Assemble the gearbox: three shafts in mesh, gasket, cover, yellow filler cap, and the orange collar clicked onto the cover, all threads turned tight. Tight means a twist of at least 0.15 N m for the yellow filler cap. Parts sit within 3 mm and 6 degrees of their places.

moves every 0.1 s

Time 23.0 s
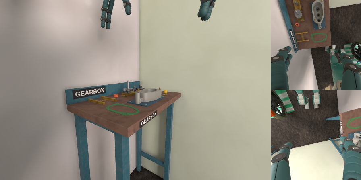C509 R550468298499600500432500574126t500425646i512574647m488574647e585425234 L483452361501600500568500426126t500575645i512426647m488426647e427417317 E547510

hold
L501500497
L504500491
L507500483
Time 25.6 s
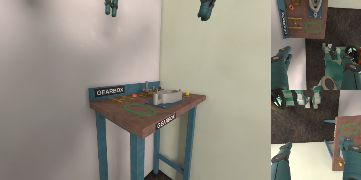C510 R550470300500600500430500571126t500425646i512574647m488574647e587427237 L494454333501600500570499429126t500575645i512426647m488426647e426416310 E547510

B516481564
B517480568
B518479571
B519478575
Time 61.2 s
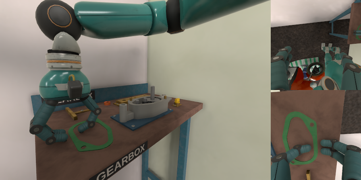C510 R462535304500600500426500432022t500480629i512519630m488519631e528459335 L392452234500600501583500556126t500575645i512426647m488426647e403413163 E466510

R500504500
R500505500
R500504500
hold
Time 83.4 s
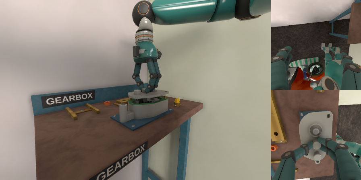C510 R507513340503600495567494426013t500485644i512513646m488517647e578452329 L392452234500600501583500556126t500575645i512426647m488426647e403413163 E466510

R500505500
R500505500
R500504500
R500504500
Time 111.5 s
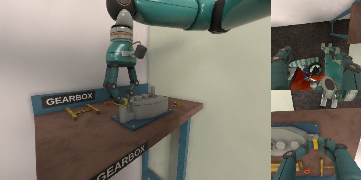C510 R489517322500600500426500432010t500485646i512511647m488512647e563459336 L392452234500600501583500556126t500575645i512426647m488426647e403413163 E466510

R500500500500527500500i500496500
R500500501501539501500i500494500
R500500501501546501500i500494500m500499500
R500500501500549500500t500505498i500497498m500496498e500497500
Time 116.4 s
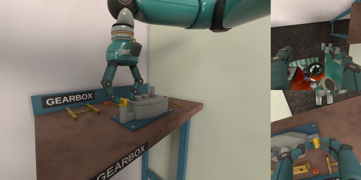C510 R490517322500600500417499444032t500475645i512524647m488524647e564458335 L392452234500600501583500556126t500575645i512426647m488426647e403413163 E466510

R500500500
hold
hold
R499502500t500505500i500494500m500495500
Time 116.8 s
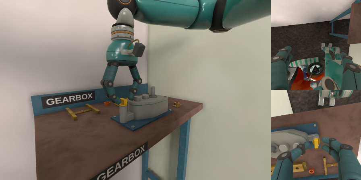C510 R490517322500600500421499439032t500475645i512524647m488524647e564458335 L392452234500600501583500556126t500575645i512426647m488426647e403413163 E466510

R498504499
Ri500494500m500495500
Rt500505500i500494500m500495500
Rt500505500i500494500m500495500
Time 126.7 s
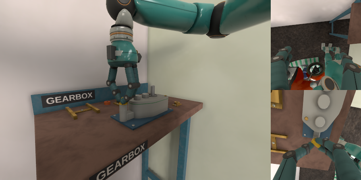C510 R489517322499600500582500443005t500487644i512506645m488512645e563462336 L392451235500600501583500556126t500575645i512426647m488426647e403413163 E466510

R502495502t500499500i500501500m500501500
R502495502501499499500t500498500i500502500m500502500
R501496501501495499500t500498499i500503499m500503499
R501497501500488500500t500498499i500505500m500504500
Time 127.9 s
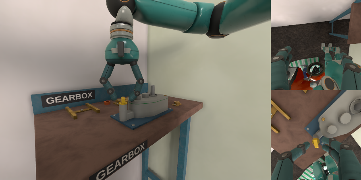C510 R489516322500600500600500505032t500475646i512523646m488524647e563462336 L392451235500600501583500556126t500575645i512426647m488426647e403413163 E466510

hold
R500503500500500500500t500505500i500496500m500496500
R501504500m500495500
R501503500t500505500i500496500m500495500
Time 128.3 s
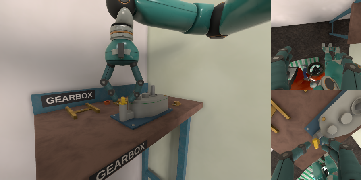C510 R489517322500600500600500506026t500478646i512521646m488522647e563463336 L392451235500600501583500556126t500575645i512426647m488426647e403413163 E466510

Rt500505500i500496500m500495500
Rt500505500i500496500m500495500
Rt500505500i500496500m500495500
Rt500505500i500496500m500495500
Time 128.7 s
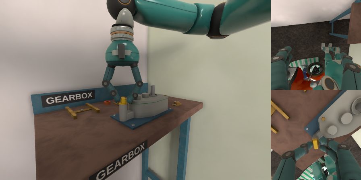C510 R490517322500600500600500506017t500483646i512517646m488517647e563463336 L392451235500600501583500556126t500575645i512426647m488426647e403413163 E466510

Rt500505500i500496500m500495500
Rt500503500i500496500m500495500
Rt500500499i500495500m500499500
Rt500499499i500495500
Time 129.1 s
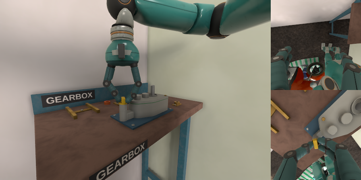C510 R490517322500600500600500505010t500486646i512512646m488513647e563463336 L392451235500600501583500556126t500575645i512426647m488426647e403413163 E466510

R500501500500501500500i500495500
R500501500500506500500i500495500
R500500500500511500500t500505498i500497498m500495498
R499500500500513500500t500517492i500489494m500486494
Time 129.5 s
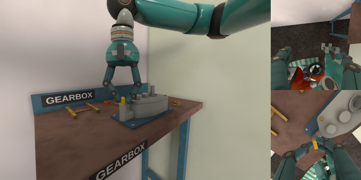C510 R490517322500600500600500497009t500485645i512508647m488513647e563463336 L392451235500600501583500556126t500575645i512426647m488426647e403413163 E466510

R499500500500514500500t500527485i500481490m500477489e501497500
R500500500500514500500t500527486m500476489
R500499500500513500500t500528484i500481490m500474487
R500499500500510500500i500483491
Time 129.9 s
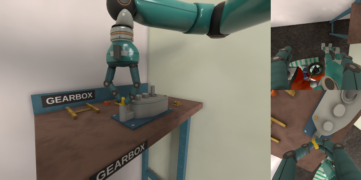C510 R490517322500600500597500478005t500487644i512506645m488513647e563462336 L392451235500600501583500556126t500575645i512426647m488426647e403413163 E466510

R500500500500497500500
Rm500473486
hold
hold
hold
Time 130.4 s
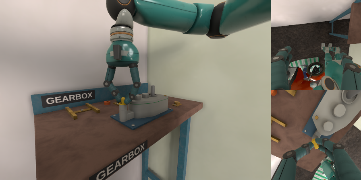C510 R490517322501600500598499481005t500487644i512506645m488513647e563463336 L392451235500600501583500556126t500575645i512426647m488426647e403413163 E466510

R500500500500504500500
R500500500500508500500
R500500500500510500500
R500500500500510500500
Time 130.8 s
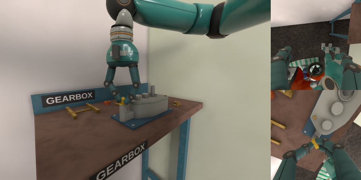C510 R490517322501600500596499472005t500487644i512505645m488513647e562463336 L392451235500600501583500556126t500575645i512426647m488426647e403413163 E466510

R500500500500498500500
hold
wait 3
Rt500520489i500488494m500480491
R500499500t500506498i500497499m500494498
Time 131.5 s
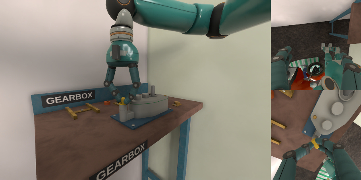C510 R490517322501600499597499474005t500487644i512506645m488513647e562463336 L392451235500600501583500556126t500575645i512426647m488426647e403413163 E466510

R500498500t500499500i500501500m500501500
R500497500t500498500i500502500m500502500
R500493500t500497500i500503500m500503500
R500489501500501500500t500496500i500505500m500503500
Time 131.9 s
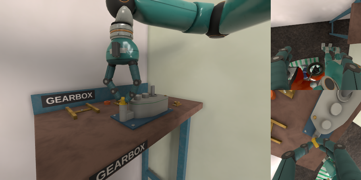C510 R490515322501600500597499474012t500484645i512509646m488517647e562462336 L392451235500600501583500556126t500575645i512426647m488426647e403413163 E466510

R499487504500506500500t500486500i500518500m500512499
R496487508500512500500t500484500i500522501m500515499
R490490518500520500500t500488500
R484495529500527499500m500507500
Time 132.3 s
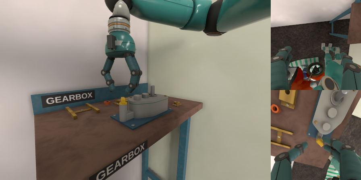C510 R487510326500600499591499458041t500469645i512527646m488529646e561460336 L392451235500600501583500556126t500575645i512426647m488426647e403413163 E466510

R480502538500534499500
R477508543500539499500t500499500e478503503
R477513544500541500500e477503502
R477515543500541500500
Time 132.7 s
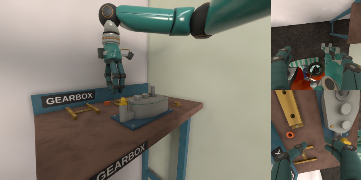C510 R477514346501600498548497412046t500468645i512531646m488531647e551462338 L392451234500600501583500556126t500575645i512426647m488426647e403413163 E466510

R478518543500542500500
R479521542500541500500
R480520538500538500500
R483520532500534500500
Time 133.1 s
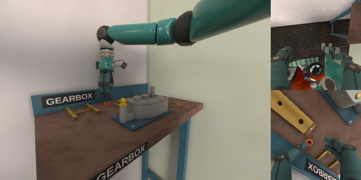C510 R468522363500600495491495401046t500468645i512531646m488531647e539468337 L392452234500600501583500556126t500575645i512426647m488426647e403413163 E466510

R488518522501525500500
R493514513501516500500
R497508506501508501500
hold
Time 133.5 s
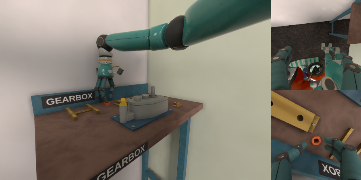C510 R465528368499600496470496405046t500468645i512531646m488531647e532471337 L392452234500600501583500556126t500575645i512426647m488426647e403413163 E466510

hold
hold
hold
R501505499t500504500i500495500m500495500
R501510499
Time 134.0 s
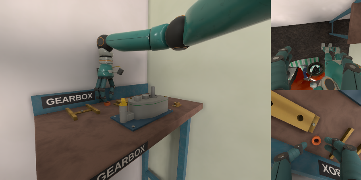C510 R465528368498600497470496405045t500468645i512530646m488531647e533472337 L392452234500600501583500556126t500575645i512426647m488426647e403413163 E466510

R501512499499500499500t500504500m500495500
R500511499t500504500i500495500m500495500e499502500
R500507500500500500500t500504500i500495500m500495500
Rt500504500m500495500
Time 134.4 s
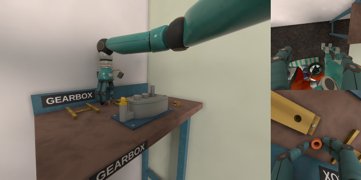C510 R466531368499600496470496405034t500473645i512524646m488524647e533472337 L392452234500600501583499556126t500575645i512426647m488426647e403413163 E466510

Rt500504500i500495500m500495500
Rt500504500i500495500m500495500
Rt500504500m500495500
Rt500504500i500495500m500495500
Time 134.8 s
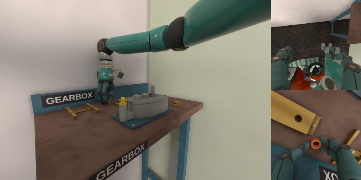C510 R466531368499600497470497405027t500476645i512519646m488519647e533472337 L392451235500600501583500556126t500575645i512426647m488426647e403413163 E466510

Rt500504500i500495500m500495500
Rt500501500m500495500
Rt500502500i500499500m500498500
Rt500507498i500496498m500496498
Rt500512496i500493497m500493497
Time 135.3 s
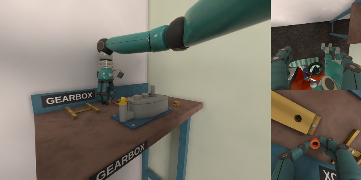C510 R466531368499600497470497405022t500476646i512516647m488515647e533472337 L392451235500600501583500556126t500575645i512426647m488426647e403413163 E466510

Rt500514495i500491496m500491496
R500501499
R500496498499499500500m500491497
R502490498499497500500
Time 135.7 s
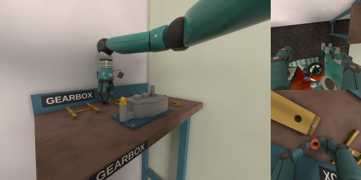C510 R466531368499600496470496405020t500478645i512515646m488515646e533472337 L392451235500600501583500556126t500575645i512426647m488426647e403413163 E466510

R511482495500491500500
R521477491500485500500
R532473486500479500500
R539471482500475500500
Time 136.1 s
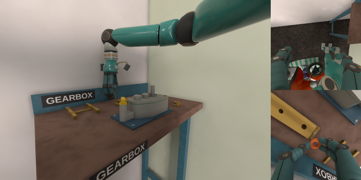C510 R474522364500600496491496400020t500478645i512515646m488515646e543467338 L392451235500600501583499556126t500575645i512426647m488426647e403413163 E466510

R543471480499473500500
R545473479499472500500e547481494
R546475478499472500500
R545475478499473500500
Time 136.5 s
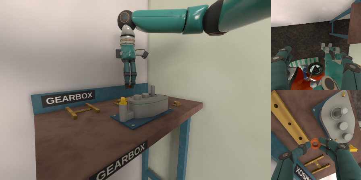C510 R493510355501600497531497405020t500478645i512515646m488515646e564460336 L392451235500600501583499556126t500575645i512426647m488426647e403413163 E466510

R544477480499474499500
R542479481499475499500
R534486484499480500500
R525492488499486500500
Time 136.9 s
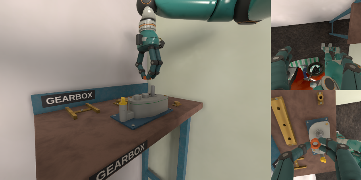C510 R511501347502600497563497422020t500478645i512515646m488515646e581454329 L392451234500600501583499556126t500575645i512426647m488426647e403413163 E466510

R513502494499492499500
R504508498
R500507500
hold
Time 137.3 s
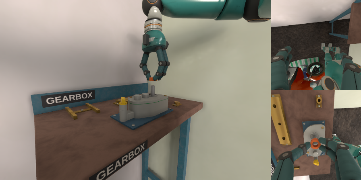C510 R514503345503600496568496427020t500478645i512515646m488515646e584454327 L392451235500600501583499556126t500575645i512426647m488426647e403413163 E466510

hold
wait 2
R500501501
R500503501501500500500
R500505501
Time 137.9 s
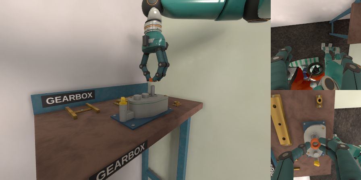C510 R514504345503600497568496427020t500478645i512515646m488515646e584454327 L392451235500600501583500556126t500575645i512426647m488426647e403413163 E466510

R500505501501500500500
R500505501
R501505501
R501506500
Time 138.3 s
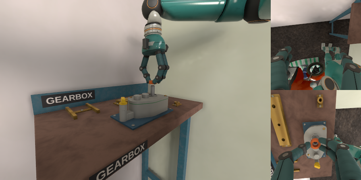C510 R514506346503600498568497427020t500478645i512515646m488515646e584455327 L392451235500600501583500556126t500575645i512426647m488426647e403413163 E466510

R500506500
R500506500
R500505500
R500505500
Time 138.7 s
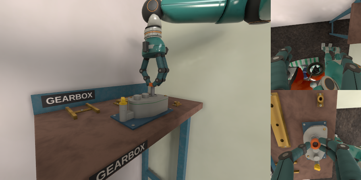C510 R514508346503600498568497427020t500478645i512515646m488515646e584456327 L392451234500600501583500556126t500575645i512426647m488426647e403413163 E466510

R500506500
R500507500i500492498m500490496
R500506500
R500506500
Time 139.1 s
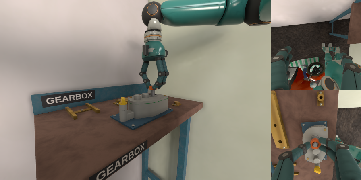C510 R514511346503600498568497427020t500478645i512515646m488515646e585456328 L392451235500600501583500556126t500575645i512426647m488426647e403413163 E466510

R500505500
R500505500
R500506500
R500506500
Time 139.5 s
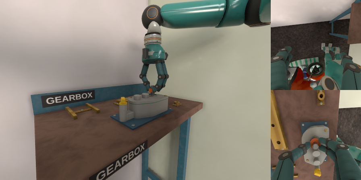C510 R514513346503600498568497427020t500478645i512515646m488515646e585457328 L392451235500600501583500556126t500575645i512426647m488426647e403413163 E466510

R500506500
R500505500
R500505500
R500504500
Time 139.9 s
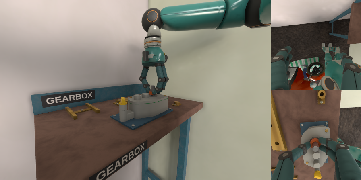C510 R514516346503600498568497427020t500478645i512515646m488515646e585458328 L392451235500600501583500556126t500575645i512426647m488426647e403413163 E466510

hold
R500501501
hold
hold
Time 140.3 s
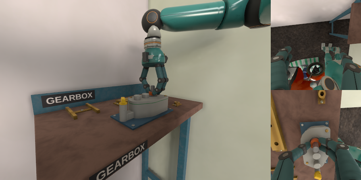C510 R514516346503600498568497427020t500478645i512515646m488515646e585458328 L392451235500600501583500556126t500575645i512426647m488426647e403413163 E466510

R500500500t500506498i500496498m500495498
R500499500t500499500i500499500m500499500
Rt500498500i500502500m500501500
R500498500t500497500i500503500m500503500
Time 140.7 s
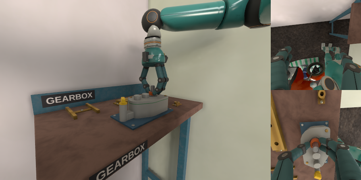C510 R514516346503600498568496427022t500477645i512516647m488516647e585458328 L392451235500600501583500556126t500575645i512426647m488426647e403413163 E466510

R499497501501500502500t500497500i500504500m500504500
R499495501502500503500t500496500i500508500m500508500
R499493501502500502500t500498500m500507500
R499493500t500500501
